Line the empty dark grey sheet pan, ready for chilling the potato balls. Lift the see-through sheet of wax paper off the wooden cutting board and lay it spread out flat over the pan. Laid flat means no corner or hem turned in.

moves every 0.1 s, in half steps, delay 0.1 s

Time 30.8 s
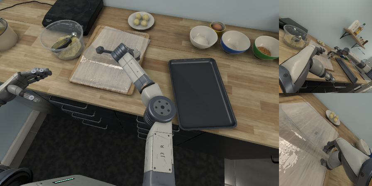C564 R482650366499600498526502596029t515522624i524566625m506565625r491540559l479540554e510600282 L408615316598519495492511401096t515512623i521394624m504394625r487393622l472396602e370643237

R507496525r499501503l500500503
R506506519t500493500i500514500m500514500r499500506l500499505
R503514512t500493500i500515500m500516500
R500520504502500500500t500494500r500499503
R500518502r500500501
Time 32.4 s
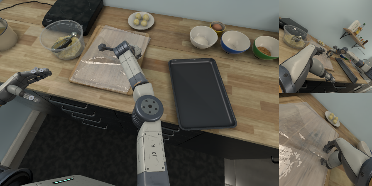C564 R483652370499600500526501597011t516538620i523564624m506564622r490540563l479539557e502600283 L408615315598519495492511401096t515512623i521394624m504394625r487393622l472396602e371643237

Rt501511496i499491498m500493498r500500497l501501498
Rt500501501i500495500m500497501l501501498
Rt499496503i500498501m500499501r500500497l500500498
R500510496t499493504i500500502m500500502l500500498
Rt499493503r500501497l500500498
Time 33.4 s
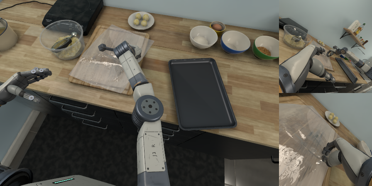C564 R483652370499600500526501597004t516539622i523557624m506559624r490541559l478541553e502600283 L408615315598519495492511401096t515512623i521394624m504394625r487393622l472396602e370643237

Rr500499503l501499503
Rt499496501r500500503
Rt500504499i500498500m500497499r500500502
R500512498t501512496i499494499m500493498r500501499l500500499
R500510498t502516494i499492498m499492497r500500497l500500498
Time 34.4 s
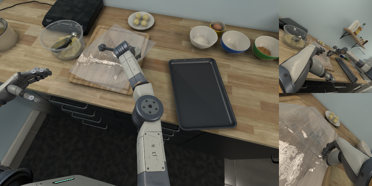C564 R483652370499600499526501597000t517546620i523553623m506555623r490541558l478541553e502600283 L408615315598519495492511401096t515512623i521394624m504394625r487393622l472396602e370643237

R500500498m500493497
R500496500t501510496r500501499
R502490500m500492497
R500484500502500500500t501511496r500501499
R500472500504500501500i498492497
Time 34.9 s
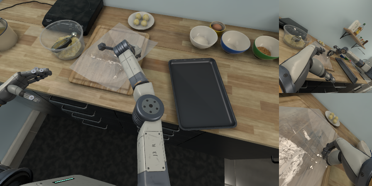C564 R483651370499600499526501597000t517546621i523554624m506555624r490543556l478542551e503599283 L408615316598519495492511401096t515512623i521394624m504394625r487393622l472396602e371643237

R500460498504500501500t500512495m499492496
R500446498506500503500i498491497m499491496e534472502
R500442498506500503500
R502458500504500501500
Rt501513495
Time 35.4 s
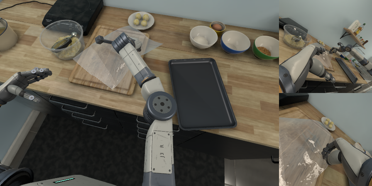C564 R483638370498600504526496597000t517546621i523554624m506554624r490543556l478542551e510594283 L408615316598519495492511401096t515512623i521394624m504394625r487393622l472396602e370644237

hold
Rt501513494
Ri498490496m500490495
hold
hold
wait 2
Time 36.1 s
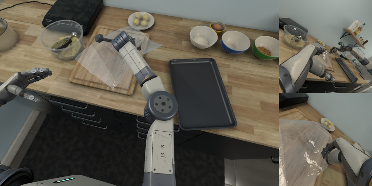C564 R483637370498600504526496596000t517547621i524554625m506554625r490543556l478542551e511593283 L408615316598519495492511401096t515512623i521394624m504394625r487393622l472396602e370643237

hold
hold
hold
hold
hold
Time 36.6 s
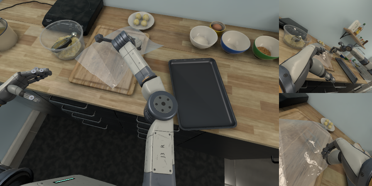C564 R483637370498600504526496597000t517547621i524554625m506554625r490543556l478542551e511593283 L408615316598519495492511401096t515512623i521394624m504394625r487393622l472396602e370643237

R500472500
R500444500502500500500
R503422496508500501500e524464495
R511412491514498502500e549460488
R530412482517494504500e576464478
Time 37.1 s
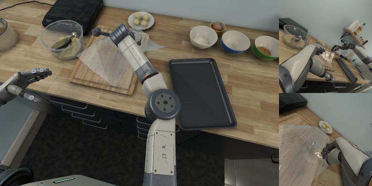C564 R484627370498600507526494596000t517547621i524553625m506554625r490543556l478542551e513588283 L408615316598519495492511401096t515512623i521394624m504394625r487393622l472396602e370644237

R545422472515490506500
R560434466513486506500
R568444461511484505500
R575460458508484503500
R581476456504482501500
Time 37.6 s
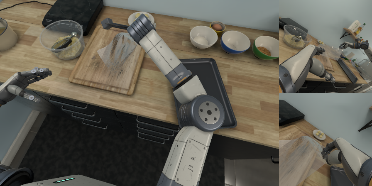C564 R496607363492598521517481597000t517547621i524554625m506554625r490543556l478542551e535582274 L408615316598519495492511401096t515512623i521394624m504394625r487393622l472396602e370644237

R587490453500480502500
R585498453498480502500e565508439
R585502453500480500500
R587500453500480500500
R585502453498480500500
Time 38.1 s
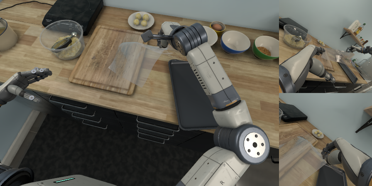C564 R519604350487597521499479598000t517547621i524554625m506554625r490543556l478542551e555585258 L408615316598519495492511401096t515512623i521394624m504394625r487393622l472396602e370644237

R585502455500480500500
R587500455500480498500
R587500453500480498500
R583500453502482498500
R587502453502482498500
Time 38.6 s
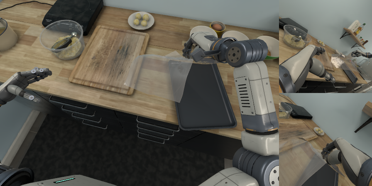C564 R542603338484597518481479596000t517547621i524554625m506554625r490543556l478542551e564589244 L408615316598519495492511401096t515512623i521394624m504394625r487393622l472396602e370644237

R585502453501480496500
R585502453501480494500
R585504451501480494500e504490487
R581508454501482494500
R573512459501484494500
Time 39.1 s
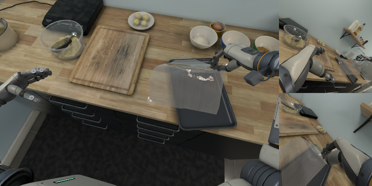C564 R566604325484597518463478590000t517547621i524554625m506554625r490543556l478542551e566590237 L408615316598519495492511401096t515512623i521394624m504394625r487393622l472396602e370643237

R562512464501484494500
R553510471501486494500t500513494
R540506479500490496500
R521502487
hold
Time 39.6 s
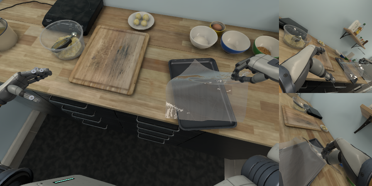C564 R582606316485597517450478584000t517547621i524554625m506554625r490543556l478542551e565587240 L408615316598519495492511401096t515512623i521394624m504394625r487393622l472396602e370643237

hold
hold
hold
hold
hold
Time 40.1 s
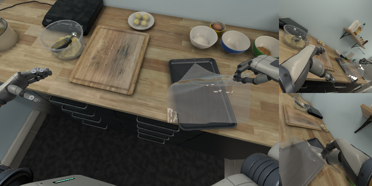C564 R583607315486598517450478584000t517547621i524554625m506554625r490543556l478542551e565587241 L408615316598519495492511401096t515512623i521394624m504394625r487393622l472396602e370643237

hold
hold
R494482497500498502500
R485462492502494504500
R470450490503490508500
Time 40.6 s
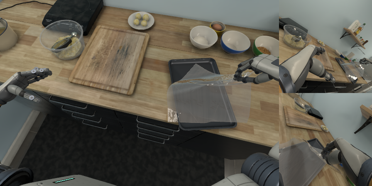C564 R582604315485597517449478583000t517547621i524554625m506554625r490543556l478542551e565586241 L408615316598519495492511401096t515512623i521394624m504394625r487393622l472396602e370643237

R458446489501486510500
R445452493501482512500
R437464496504482514500
R431476497504480514500
R433484498504480514500e503510494
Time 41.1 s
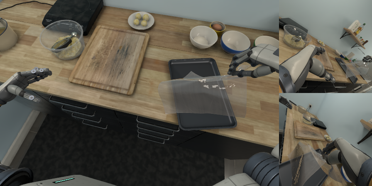C564 R568592312473595516440470574000t517547621i524554625m506554625r490543556l478542551e565584241 L408615316598519495492511401096t515512623i521394624m504394625r487393622l472396602e370643237

R436492500504480514500
R442496501504482514500
R452500502501484512500
R466502500501488508500
R482502500
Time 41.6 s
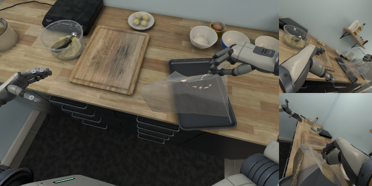C564 R552590312461591513432462563000t517547621i524554625m506554625r490543556l478542551e565588240 L408615316598519495492511401096t515512623i521394624m504394625r487393622l472396602e370643237

R496500500500498502500
R500500500
hold
hold
hold
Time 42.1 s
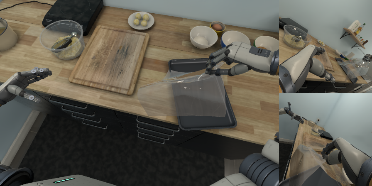C564 R550590312459590512431461561000t517547621i524554625m506554625r490543556l478542551e565589241 L408615316598519495492511401096t515512623i521394624m504394625r487393622l472396602e370643237

hold
hold
hold
hold
hold
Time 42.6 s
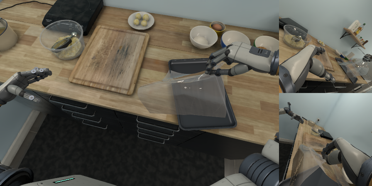C564 R551590312459590512431461561000t517547621i524554625m506554625r490543556l478542551e565589241 L408615316598519495492511401096t515512623i521394624m504394625r487393622l472396602e370643237

hold
hold
hold
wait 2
R507508509501502492500
R516518518502502484500
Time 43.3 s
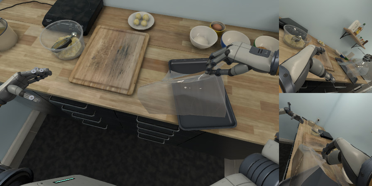C564 R551590312459591512432461561000t517547621i524554625m506554625r490543556l478542551e565589241 L408615316598519495492511401096t515512623i521394624m504394625r487393622l472396602e370643237

R527528525501502478500
R534536530501504476500
R540542529501504476500
R542542527501504478500
R543546525501504480500
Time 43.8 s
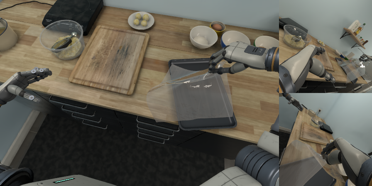C564 R559599319477596514427473563000t517547621i524554625m506554625r490543556l478542551e563587246 L408615316598519495492511401096t515512623i521394624m504394625r487393622l472396602e370643237

R541546521501504480500
R543548519501502480500
R542548517501502480500
R540548515501504480500
R540550513501504480500
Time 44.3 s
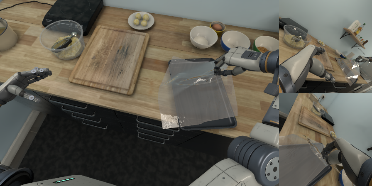C564 R571611325495599517425486565000t517547621i524554625m506554625r490543556l478542551e560587251 L408615316598519495492511401096t515512623i521394624m504394625r487393622l472396602e370643237

R535548510502504482500
R529544508502502484500
R521534503500502486500
R512526502500502488500
R508516501
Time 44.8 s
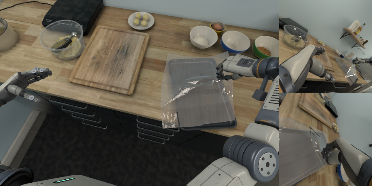C564 R580623328511598518426497567000t517547621i524554625m506554625r490543556l478542551e560590252 L408615316598519495492511401096t515512623i521394624m504394625r487393622l472396602e370643237

hold
hold
hold
hold
hold
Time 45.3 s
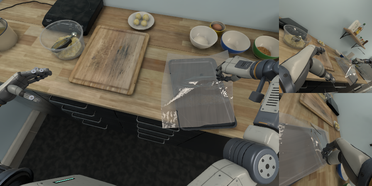C564 R581625328514597518426498567000t517547621i524554625m506554625r490543556l478542551e560591251 L408615316598519495492511401096t515512623i521394624m504394625r487393622l472396602e370643237

hold
R502502500500500498500
R516508500501502496500
R528516500503504494500
R534524500503504492500
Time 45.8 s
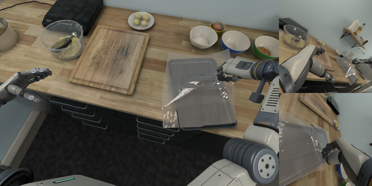C564 R584627328517597519427500568000t517547621i524554625m506554625r490543556l478542551e560592251 L408615316598519495492511401096t515512623i521394624m504394625r487393622l472396602e370643237

R534534500503504490500
R528542498504504487500
R522548499505504489500e511522474
R518550500503504492500
R512550500503502494500
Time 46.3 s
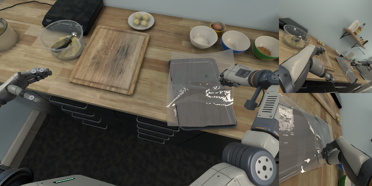C564 R591637328526594521429503571000t517547621i524553625m506554625r490543556l478542551e561595249 L408615315598519495492511401096t515512623i521394624m504394625r487393622l472396602e370644237

R506548499
R504542500
R502532502
R500524500
R500514498
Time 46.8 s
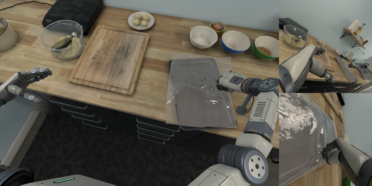C564 R593648328528593522430504571000t517547621i524553625m506554625r490543556l478542551e561600249 L408615316598519495492511401096t515512623i521394624m504394625r487393622l472396602e370644237

hold
hold
hold
hold
hold
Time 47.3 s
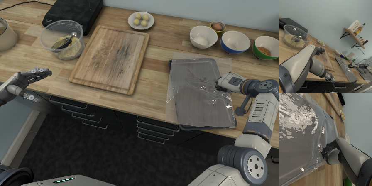C564 R593650328528593522430504571000t517547621i524553625m506554625r490543556l478542551e561601249 L408615316598519495492511401096t515512623i521394624m504394625r487393622l472396602e370644237

hold
hold
hold
Rt500509496i498494498m499494497r500500501
Rt499493501i501507501m500507500r500498503l501499503
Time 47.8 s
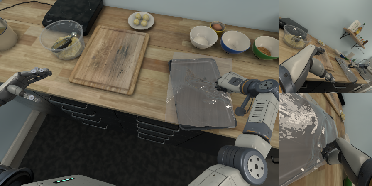C564 R593650328528593522430504571000t517547621i524553625m506554625r490543556l478542551e561601248 L408615316598519495492511401096t515512623i521394624m504394625r487393622l472396602e370644237

Rt498473503i501520501m500522501r500499505l501498507
Rt499470504i500524501r500499505l500498505
Rt499474502i499519500m500519501
Rm500509500r500500502l500500502
Ri499504499r500500502
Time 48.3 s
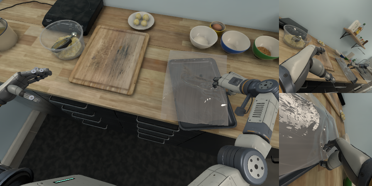C564 R593650328528593522430504571049t515515625i524579626m506579626r490541562l478539557e561601249 L408615316598519495492511401096t515512623i521394624m504394625r487393622l472396602e370644237

Rr500500502
Ri500501500r500500502l501500501
Rr500500502
hold
Rr500499501l500500501
Rr500499501
R500498502
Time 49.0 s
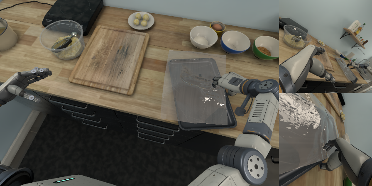C564 R593650328528593522430504571053t515513625i524581625m506580626r490541566l479539560e561601249 L408615316598519495492511401096t515512623i521394624m504394625r487393622l472396602e370644237

hold
hold
R500494498500502500500
R500484498
R498470496500504504500
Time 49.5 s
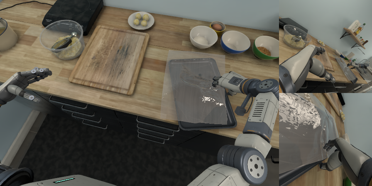C564 R593649328528593522430504572053t515513625i524581625m506580626r490540566l479539560e561601248 L408615316598519495492511401096t515512623i521394624m504394625r487393622l472396602e370644237

R493456495501508508500
R487448490501514510500
R478444483504522514500
R471448477504526520500
R468460474505526522500
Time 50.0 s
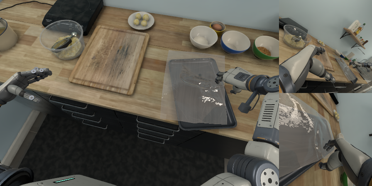C564 R590637326524595520438498579053t515513625i524581625m506580626r490540566l479539560e565598240 L408615316598519495492511401096t515512623i521394624m504394625r487393622l472396602e370644237

R468472474504526520500
R471478475504526520500
R473484477504526520500
R475488479504526520500
R477492481504526520500
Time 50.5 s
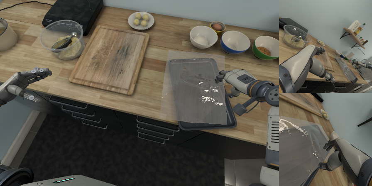C564 R581629318511597520461486591053t515513625i524581625m506580626r490540566l479539560e569597225 L408615316598519495492511401096t515512623i521394624m504394625r487393622l472396602e370644237

R482496482505526522500
R484498484502526520500
R486500488502526520500
R489502489504526520500
R493504491504526520500
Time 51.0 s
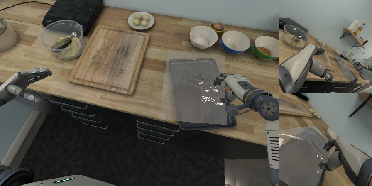C564 R576628314498598522488478597053t515513625i524581625m506580626r490540566l479539560e570595214 L408615316598519495492511401096t515512623i521394624m504394625r487393622l472396602e370644237

R495504495502524516500
R498504496502520514500
R500502498503512510500
hold
hold
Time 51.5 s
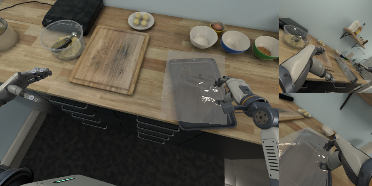C564 R574629312489596526511475596053t515513625i524581625m506580626r490540566l479539560e570594210 L408615316598519495492511401096t515512623i521394624m504394625r487393622l472396602e370644237

hold
R498522498492492497500
R495544495485486492500
R495556493481482490500
R495556495480480488500
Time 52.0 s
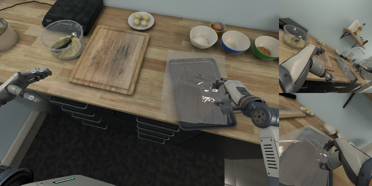C564 R574635311491598518504482598053t515513625i524581625m506580626r490540566l479539560e570596212 L408615316598519495492511401096t515512623i521394624m504394625r487393622l472396602e370644237

R496554497482480488500e501506526
R496548499483482490500e499506526
R498540500485486492500
R498540500487488492500
R500534500493492495500
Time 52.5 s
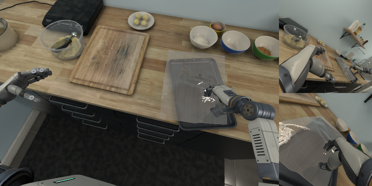C564 R573649310499600501487498599053t515513625i524581625m506580626r490540566l479539560e570598220 L408615316598519495492511401096t515512623i521394624m504394625r487393622l472396602e370644237

R500530500
R500526498
R500522500500500500500
R500512500
hold
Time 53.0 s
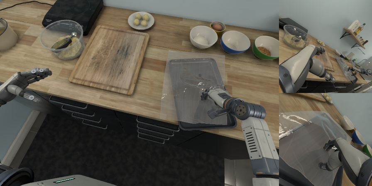C564 R573655310500600500484500599053t515513625i524581625m506580625r490540566l479539560e569600220 L408615316598519495492511401096t515512623i521394624m504394625r487393622l472396602e370644237

Rt500501500
Rm500501500
hold
hold
hold
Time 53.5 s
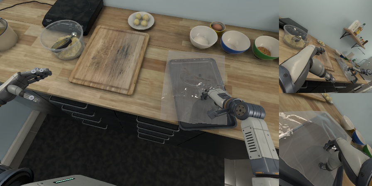C564 R573655310500600500484500599053t515513625i524581625m506580625r490540566l479539560e569600220 L408615315598519495492511401096t515512623i521394624m504394625r487393622l472396602e370644237

hold
R506504501498496500500t500501499
R510504503498492500500
R516506502500488500500i500499500
R522506501500486500500
R524506501498486498500t500499500
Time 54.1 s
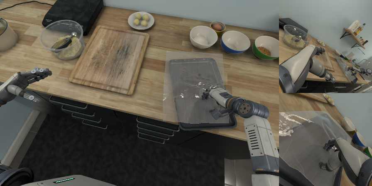C564 R575655311500600500477500597052t515514624i524580625m506580625r490540566l479539560e569601222 L408615315598519495492511401096t515512623i521394624m504394625r487393622l472396602e370644237

R523506503498484498500t500499501
R523506503498486498500
R520506501498486500500
R516506500498488500500m500501501
R512506500498492498500
